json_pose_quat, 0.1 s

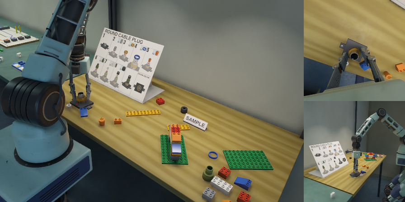R 437 317 52, 0 -1 -100, 56 -83 0, 53. Base. Camera -255 -509 661, 73 45 -52, 56 -83 6
{"arm": {"position": [0.437, 0.317, 0.052], "rotation": [0.003, 0.956, 0.293, -0.003], "gripper": 0.053}, "base": [0.000, 0.000, 0.000]}

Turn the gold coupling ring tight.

{"arm": {"position": [0.437, 0.318, 0.052], "rotation": [0.002, 0.924, 0.382, -0.001]}}
